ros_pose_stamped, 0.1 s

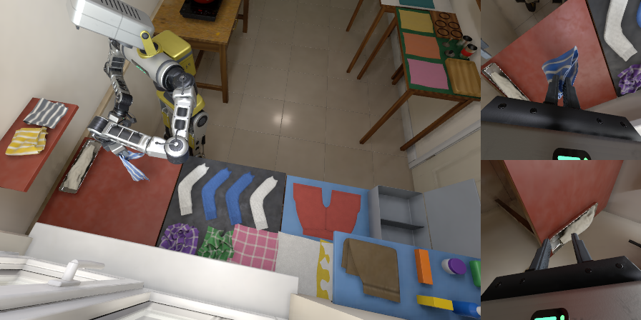R 370 -112 887, 75 0 -67, 58 50 64, 41. L 400 162 1058, -3 -3 -100, 20 98 -3, 10. Base. Camera 428 854 1980, -34 -28 -90, -67 74 2
right_pose: {position: {x: 0.3704, y: -0.1124, z: 0.8872}, orientation: {x: 0.456, y: 0.791, z: 0.203, w: 0.354}}
right_gripper: {position: 0.0406}
left_pose: {position: {x: 0.3997, y: 0.1623, z: 1.0579}, orientation: {x: -0.103, y: -0.995, z: 0.014, w: 0.012}}
left_gripper: {position: 0.0101}
base: {forward: 0.0000, left: 0.0000, turn_left: 0.000}

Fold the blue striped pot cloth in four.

right_pose: {position: {x: 0.3703, y: -0.1122, z: 0.8872}, orientation: {x: 0.456, y: 0.791, z: 0.203, w: 0.355}}
left_pose: {position: {x: 0.3995, y: 0.1624, z: 1.0580}, orientation: {x: -0.103, y: -0.995, z: 0.014, w: 0.012}}
left_gripper: {position: 0.0051}
base: {forward: 0.0000, left: 0.0000, turn_left: -0.111}
